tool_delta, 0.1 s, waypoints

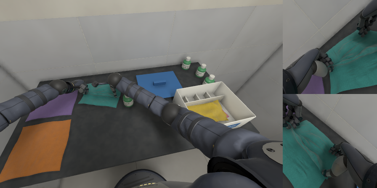R -178 581 511, -6 100 0, -25 -1 97, 66, tips 15 6 125, 21 87 126, 4 87 125, -13 88 122, -27 90 109. L -364 574 496, 5 99 11, 1 11 -99, 2, tips 15 -41 123, 20 -56 125, 4 -59 124, -12 -54 122, -28 -56 109. Base. Head -15 50. Camera 606, 0 77 64, 100 0 0

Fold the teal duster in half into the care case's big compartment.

R500500505500500500501t500500499i500500500m500500500r500500500l499500500 L500500500499500500498t501493497i500505498m500502499r500499500l500500500 B500500500 E499500
